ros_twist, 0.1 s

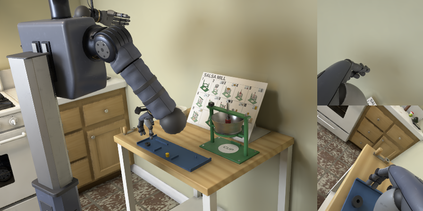R 371 -63 67, -1 0 -100, 29 96 0, 54, tips 15 12 125, 24 81 125, 7 81 126, -10 41 66, -22 39 59. L 516 116 610, 59 -79 -19, -77 -62 16, 96, tips 15 12 123, 21 -106 124, 4 -106 125, -13 -107 122, -28 -104 102. Base. Camera -670 -989 693, 74 59 -33, 60 -80 -8

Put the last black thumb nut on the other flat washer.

right_twist: {linear: {x: 0.000, y: 0.001, z: -0.037}, angular: {x: 0.00, y: 0.00, z: 0.00}}
right_gripper: {position: 0.050}
right_thumb: {thumb_x: 0.000, thumb_y: 0.031, thumb_z: 0.000}
right_index: {index_x: 0.000, index_y: -0.034, index_z: -0.004}
right_middle: {middle_x: 0.000, middle_y: -0.030, middle_z: 0.000}
right_ring: {ring_x: 0.000, ring_y: 0.000, ring_z: 0.000}
right_little: {little_x: 0.000, little_y: 0.000, little_z: 0.000}
left_twist: {linear: {x: 0.000, y: 0.000, z: 0.000}, angular: {x: 0.00, y: 0.00, z: 0.00}}
left_gripper: {position: 0.096}
left_thumb: {thumb_x: 0.000, thumb_y: 0.000, thumb_z: 0.000}
left_index: {index_x: 0.000, index_y: 0.000, index_z: 0.000}
left_middle: {middle_x: 0.000, middle_y: 0.000, middle_z: 0.000}
left_ring: {ring_x: 0.000, ring_y: 0.000, ring_z: 0.000}
left_little: {little_x: 0.000, little_y: 0.000, little_z: 0.000}
cmd_vel: {linear: {x: 0.000, y: 0.000}, angular: {z: 0.00}}
